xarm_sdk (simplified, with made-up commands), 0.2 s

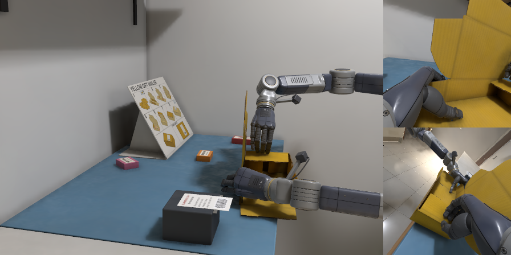R 599 -102 900, 3 8 -100, 1 100 8, 8, tips 17 37 122, 20 61 122, 4 59 122, -13 65 121, -28 88 110. L 665 110 852, 31 -81 -51, -90 -8 -42, 43, tips 21 3 125, 21 -58 127, 4 -52 116, -12 -85 122, -27 -87 109. Base. Camera 607 1223 1253, 18 -96 -21, -98 -18 1
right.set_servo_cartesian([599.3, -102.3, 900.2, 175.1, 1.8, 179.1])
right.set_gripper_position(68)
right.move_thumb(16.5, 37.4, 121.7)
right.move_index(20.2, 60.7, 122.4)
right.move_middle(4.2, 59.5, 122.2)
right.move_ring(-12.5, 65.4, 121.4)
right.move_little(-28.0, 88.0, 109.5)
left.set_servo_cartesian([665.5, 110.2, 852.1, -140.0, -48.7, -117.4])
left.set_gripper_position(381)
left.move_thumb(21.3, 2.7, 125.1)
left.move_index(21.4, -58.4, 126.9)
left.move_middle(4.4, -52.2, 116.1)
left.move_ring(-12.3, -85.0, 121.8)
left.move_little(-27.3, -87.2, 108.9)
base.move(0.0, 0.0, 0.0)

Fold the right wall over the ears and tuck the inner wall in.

right.set_servo_cartesian([598.6, -99.6, 892.2, 175.6, 1.6, 179.6])
right.set_gripper_position(0)
right.move_thumb(19.0, 60.2, 110.7)
right.move_index(20.3, 53.7, 120.3)
right.move_middle(4.5, 57.2, 122.3)
right.move_ring(-12.6, 63.9, 121.4)
right.move_little(-27.8, 87.3, 109.6)
left.set_servo_cartesian([665.3, 107.7, 842.7, -138.6, -46.7, -118.4])
left.set_gripper_position(395)
left.move_thumb(-10.9, 8.2, 118.3)
left.move_index(21.4, -58.6, 126.8)
left.move_middle(4.7, -47.4, 113.2)
left.move_ring(-12.5, -84.6, 121.6)
left.move_little(-27.2, -86.7, 109.3)
